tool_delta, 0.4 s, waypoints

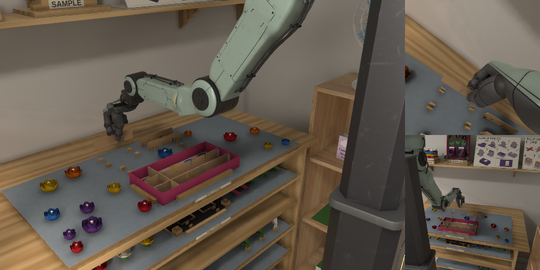R -312 566 1255, -4 100 6, -67 -7 74, 0, tips 20 48 148, 31 65 149, 8 65 149, -13 49 71. Base. Camera 1506, 0 41 91, 100 0 0

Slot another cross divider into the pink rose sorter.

R497496495500500503500t502517493i498493497m499491496r500501497 B500500500
